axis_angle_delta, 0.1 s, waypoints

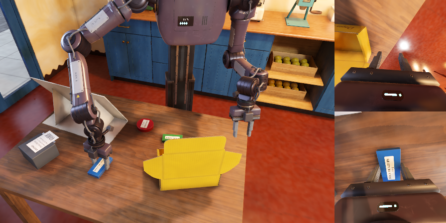R 399 -435 17, 7 -4 -100, 50 87 0, 56. L 425 173 162, 26 0 -97, 3 100 0, 48. Base. Camera 1071 -226 844, -77 10 -63, 12 99 1

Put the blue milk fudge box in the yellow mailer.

right position: 0.0 0.1 2.6; rotation: 1.00 0.09 -0.03 0.2; gripper: 5.1
left position: 0.0 0.0 0.0; rotation: -0.72 -0.69 0.08 0.2
base: 0.0 0.0 0.0
